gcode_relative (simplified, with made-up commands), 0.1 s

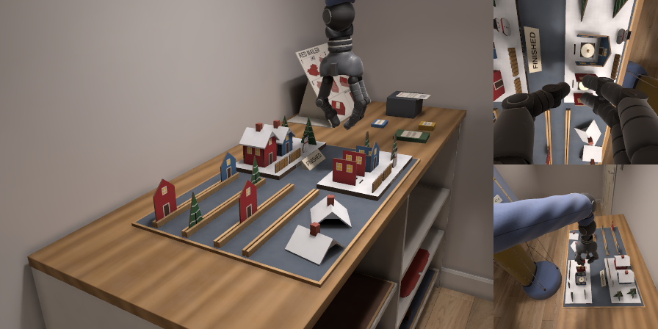R 690 -311 164, -8 0 -100, -100 -4 8, 17, tips 0 -20 176, 15 19 178, -15 19 178. Base. Camera 197 791 513, 55 -75 -37, -81 -58 -4

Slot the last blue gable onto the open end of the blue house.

G91 G1 X17.2 Y14.5 Z4.8 A0.0 B0.0 C0.0 S16.3
